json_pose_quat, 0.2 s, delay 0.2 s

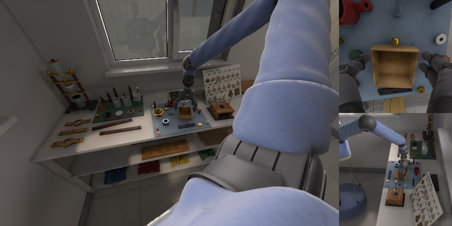R 572 -610 57, 0 1 -100, -68 -73 0, 121, tips 0 -73 177, 15 71 178, -15 71 178. Base. Camera 119 -63 628, 57 -48 -66, -65 -76 0
{"arm": {"position": [0.572, -0.610, 0.057], "rotation": [0.002, -0.931, 0.364, 0.003], "gripper": 0.121, "thumb": [0.000, -0.073, 0.177], "index": [0.015, 0.071, 0.178], "middle": [-0.015, 0.071, 0.178]}, "base": [0.000, 0.000, 0.000]}

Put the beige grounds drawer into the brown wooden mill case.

{"arm": {"position": [0.572, -0.611, 0.054], "rotation": [0.003, -0.931, 0.364, 0.002], "gripper": 0.113, "thumb": [0.000, -0.067, 0.177], "index": [0.015, 0.066, 0.178], "middle": [-0.015, 0.066, 0.178]}, "base": [0.000, 0.000, 0.001]}
